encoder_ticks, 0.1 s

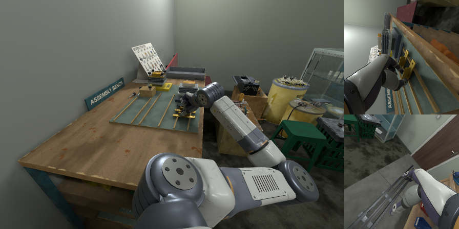R joints 96 15 -73 84 -120 94 -117, 625 1 110, 0 0 -100, 100 0 0, 96, tips 15 -12 123, 21 106 124, 4 106 125, -13 107 122, -28 104 102. L joints 69 6 71 124 -67 -66 -69, 182 669 41, -59 29 -76, -39 -92 -4, 7, tips 15 -31 124, 16 -62 125, 6 -43 73, -10 -40 63, -21 -39 58. Torso joints 506. Base. Head 83 31. Camera 61 89 391, 10 85 -52, 99 -12 0
3144,2214,1216,2999,678,3118,721,96,15,-12,123,21,106,124,4,106,125,-13,107,122,-28,104,102,2828,2113,2852,3458,1281,1292,1258,7,15,-31,124,16,-62,125,6,-43,73,-10,-40,63,-21,-39,58,506,0,0,2048,2993,2406

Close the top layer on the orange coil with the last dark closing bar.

3144,2214,1216,2999,678,3118,721,96,15,-12,123,21,106,124,4,106,125,-13,107,122,-28,104,102,2827,2113,2852,3458,1281,1292,1258,7,15,-31,124,16,-62,125,6,-43,74,-10,-40,66,-21,-39,60,506,0,0,2048,2993,2406
